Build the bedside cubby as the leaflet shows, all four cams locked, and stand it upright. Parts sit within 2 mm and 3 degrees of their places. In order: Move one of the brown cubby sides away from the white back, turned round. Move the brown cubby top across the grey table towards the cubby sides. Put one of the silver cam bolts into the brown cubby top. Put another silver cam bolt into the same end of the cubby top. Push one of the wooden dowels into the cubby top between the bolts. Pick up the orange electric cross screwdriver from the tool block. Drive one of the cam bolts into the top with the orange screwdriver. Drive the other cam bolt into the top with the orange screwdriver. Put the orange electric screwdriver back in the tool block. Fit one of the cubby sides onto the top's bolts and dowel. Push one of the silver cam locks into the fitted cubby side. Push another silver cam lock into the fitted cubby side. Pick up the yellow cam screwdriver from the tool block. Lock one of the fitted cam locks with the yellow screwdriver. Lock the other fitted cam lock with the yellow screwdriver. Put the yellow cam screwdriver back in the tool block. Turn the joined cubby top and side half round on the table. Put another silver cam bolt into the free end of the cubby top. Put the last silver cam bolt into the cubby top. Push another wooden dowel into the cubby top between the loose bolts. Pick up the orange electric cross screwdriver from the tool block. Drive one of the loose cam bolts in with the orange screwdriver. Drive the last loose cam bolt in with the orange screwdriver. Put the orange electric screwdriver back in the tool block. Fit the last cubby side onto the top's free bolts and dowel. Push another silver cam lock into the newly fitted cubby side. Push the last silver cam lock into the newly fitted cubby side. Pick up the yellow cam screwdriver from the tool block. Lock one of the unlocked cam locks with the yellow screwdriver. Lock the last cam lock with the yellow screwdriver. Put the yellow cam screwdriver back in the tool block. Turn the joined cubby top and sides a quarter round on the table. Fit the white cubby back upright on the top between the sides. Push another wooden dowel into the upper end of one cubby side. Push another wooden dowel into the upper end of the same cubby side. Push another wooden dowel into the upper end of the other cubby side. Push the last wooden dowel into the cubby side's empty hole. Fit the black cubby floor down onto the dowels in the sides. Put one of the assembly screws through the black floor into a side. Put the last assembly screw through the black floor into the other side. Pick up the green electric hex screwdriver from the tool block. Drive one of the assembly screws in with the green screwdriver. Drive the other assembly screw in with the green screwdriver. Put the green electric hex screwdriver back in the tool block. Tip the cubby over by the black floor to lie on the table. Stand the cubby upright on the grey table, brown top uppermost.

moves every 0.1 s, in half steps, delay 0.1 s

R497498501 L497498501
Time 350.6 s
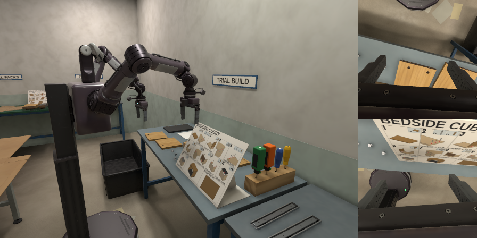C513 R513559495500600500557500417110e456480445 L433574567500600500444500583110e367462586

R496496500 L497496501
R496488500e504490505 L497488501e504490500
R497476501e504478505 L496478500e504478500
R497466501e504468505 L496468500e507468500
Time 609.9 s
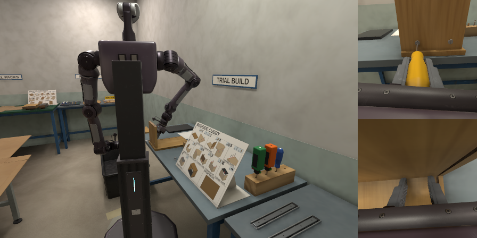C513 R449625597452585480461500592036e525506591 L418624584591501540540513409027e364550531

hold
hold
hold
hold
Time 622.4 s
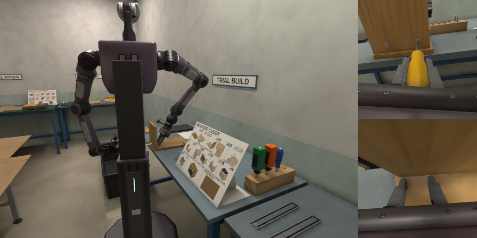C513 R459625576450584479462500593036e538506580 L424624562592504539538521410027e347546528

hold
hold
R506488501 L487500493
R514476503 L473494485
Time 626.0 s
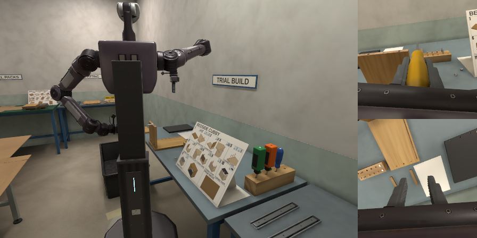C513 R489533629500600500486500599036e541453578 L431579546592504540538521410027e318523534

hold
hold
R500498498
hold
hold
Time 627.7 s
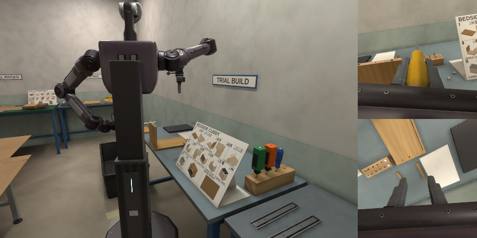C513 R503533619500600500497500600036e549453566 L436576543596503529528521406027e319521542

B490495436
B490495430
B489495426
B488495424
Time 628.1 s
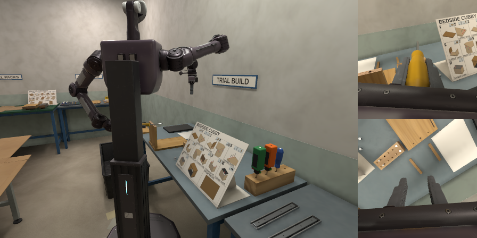C513 R530533595500600500520500598036e563453530 L448576537600503506505521402027e335521564

B488495423
B488495422
B489494424
B489494428
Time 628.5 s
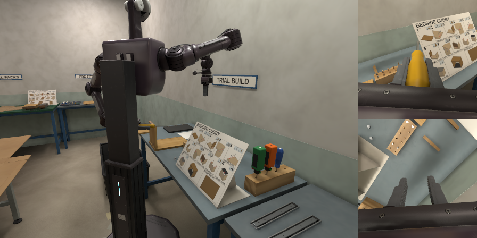C513 R549533568500600500540500591036e566453502 L455576528599503485485521403027e348521577

B490495433
B491496439
B492496446
B493497454
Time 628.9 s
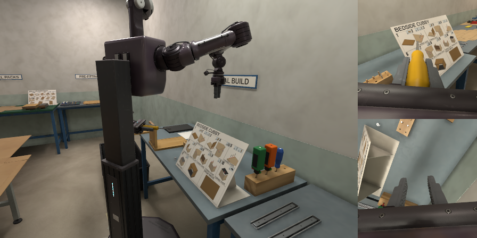C513 R561533540500600500558500582036e565453470 L462576519594503466466521408027e367521589

B494497464
B496498474
B498499484
B499500493
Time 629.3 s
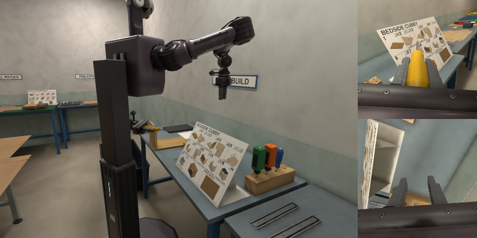C513 R565533524500600500566500575036e561453453 L464576514590503456457521412027e379521594

B500499493
B500497485
B499495473
B498494463
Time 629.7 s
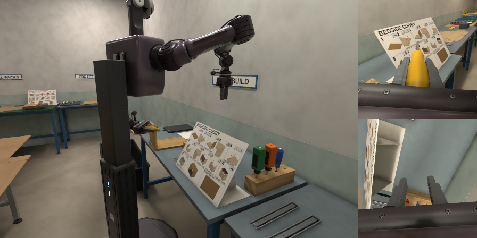C513 R566533520500600500569500573036e560453448 L465577513588503453453520414027e382521595

B498492454
B498490446
B498489439
B497489433
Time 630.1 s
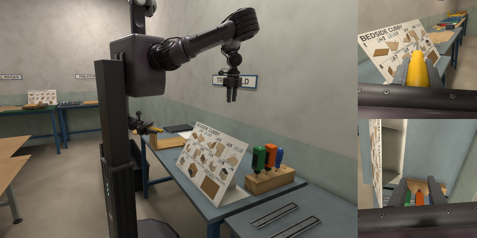C513 R572533492500600500580500560036e553453422 L471576503579503438439521423027e405521599

B497488428
B497488424
B497487422
B496487422
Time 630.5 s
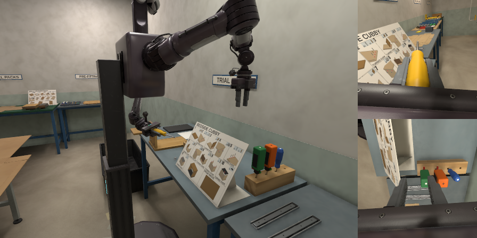C513 R573533461500600500591500542036e542453400 L476576492565503424425521437027e427521599

B496487424
B497488427
B498488430
B498489435
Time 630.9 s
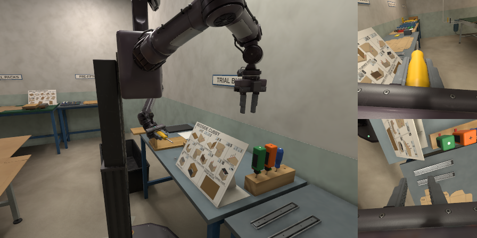C513 R565533425500600500598500520036e521453372 L479576478545503411412521456027e456521594

B497490442
B498492450
B498493459
B499495468
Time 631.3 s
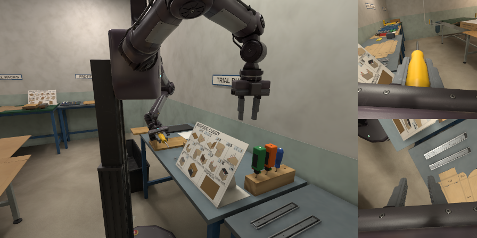C513 R554533398500600500600500502036e498453353 L479576466528503404406521473027e481521583

B499496478
B500498488
B500499494
B501499491
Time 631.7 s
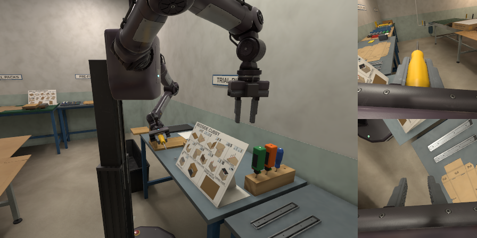C513 R551533392500600500600500497036e492453349 L478576463524503403405521477027e485521580

B502498481
B503496469
B504494459
B505493451
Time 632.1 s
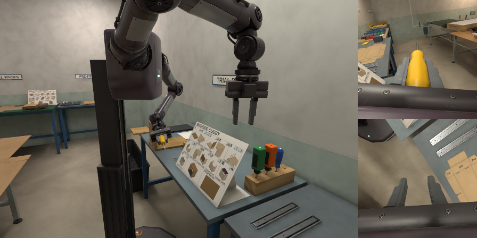C513 R546533385500600500600500490036e486453346 L479576461517503401403521484027e492521576

B506493443
B506492436
B507490430
B507490427
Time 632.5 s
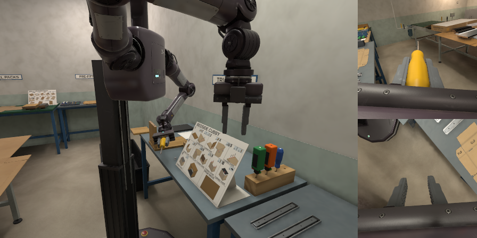C513 R531533363500600500596500472036e467453337 L479576450499503400402521502027e512521563

B507490424
B507489422
B508489422
B508490424
